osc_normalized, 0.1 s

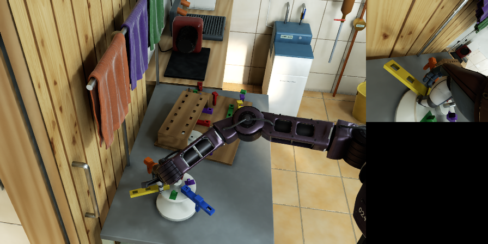R 587 -404 123, 1 -3 -100, 5 -100 3, 33, tips 13 17 105, 20 62 105, 5 62 105, -8 34 56, -18 33 50. Base. Camera 715 399 1093, -19 -74 -65, -97 24 2

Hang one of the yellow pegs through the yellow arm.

[0.003, -0.002, 0.042, 0.000, 0.000, 0.000, 0.03, 0.000, 0.000, 0.000, 0.000, 0.000, 0.000, 0.000, 0.000, 0.000, 0.000, 0.000, 0.000, 0.000, 0.000, 0.000, 0.000, 0.000, 0.000]
